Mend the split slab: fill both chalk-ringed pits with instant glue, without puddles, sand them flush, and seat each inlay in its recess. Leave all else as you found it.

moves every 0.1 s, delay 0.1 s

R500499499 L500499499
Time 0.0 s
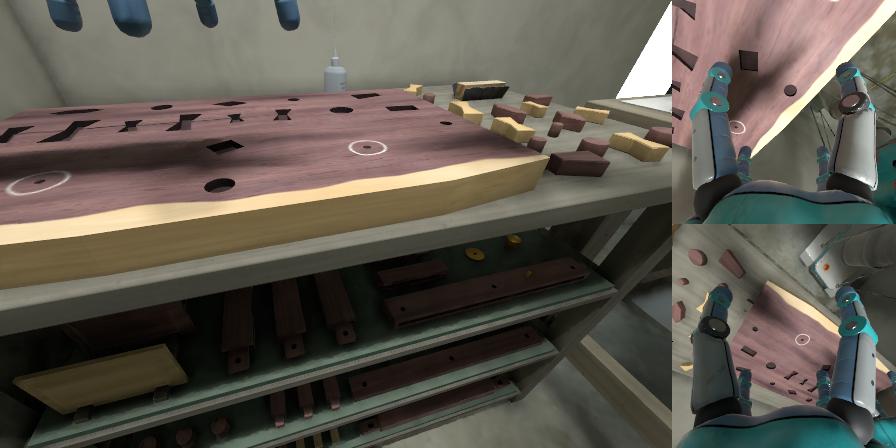C537 R543478317499600500401499488126t500427623i572500623m500572623r428500623e610437291 L474498309500600501599500512126t500573623i573500623m500427623r427500623e405449285 E493537

E500508
E500525
E499540
E499540
hold
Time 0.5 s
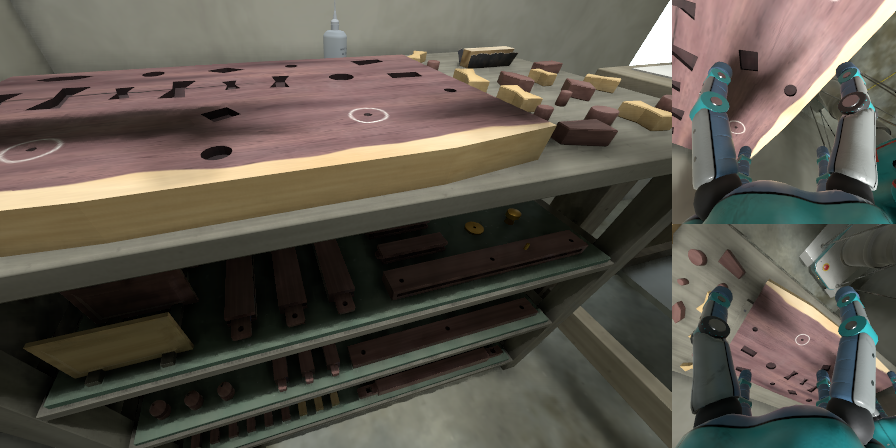C543 R543476319499600500401499488126t500427623i572500623m500572623r428500623e610435292 L474495310500600501599500512126t500573623i573500623m500427623r427500623e405446286 E493543

R500498499
hold
hold
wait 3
R500498499 L500497499
R500495499e500500501 L500495499e500498500
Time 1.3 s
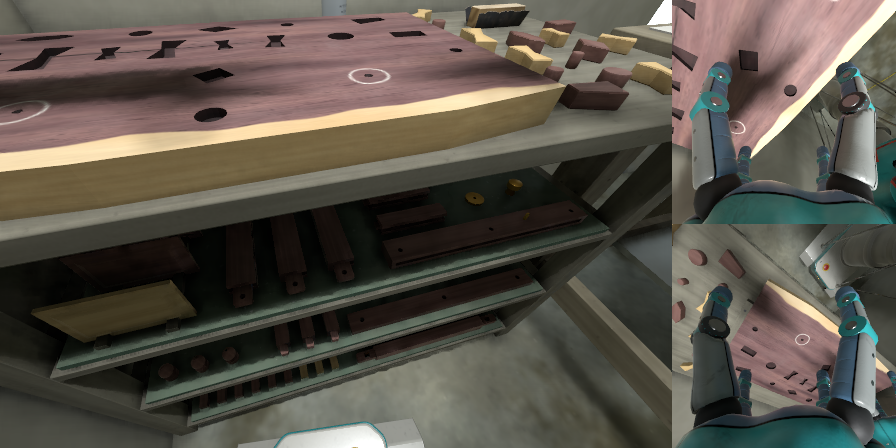C547 R542475320499600500401499488126t500427623i572500623m500572623r428500623e609434293 L474494311500600501599500512126t500573623i573500623m500427623r427500623e405445286 E493547

R500491499e500500502 L500491499e500495500
R500488499e500497502 L500487499e501491499
R501484499e500492502 L500484499e501487499
R500480499e500488501 L501480499e501483499
R500477498e499486501 L501477499e501481499
